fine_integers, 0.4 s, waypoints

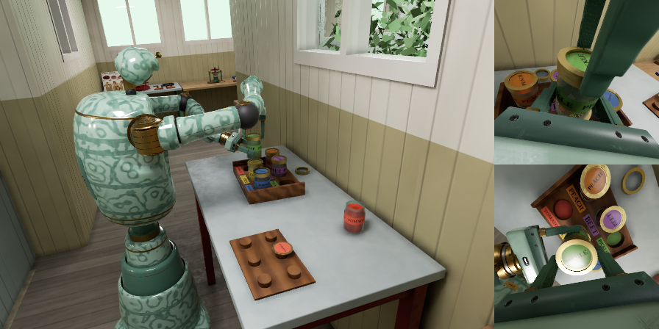R 521 -63 234, -2 0 -100, 82 -57 -2, 69. L 520 -63 170, 69 -64 -35, -68 -74 0, 67. Base. Camera -106 -1216 662, 42 82 -40, 88 -48 -6
52143,-6277,23353,-27770,-14442,198,6940,51967,-6253,16953,21285,-8316,14803,6728,0,0,0

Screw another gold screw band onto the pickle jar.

52133,-6319,23193,-27847,-14331,184,8240,51939,-6198,17130,21243,-8269,14847,5510,22,0,-1
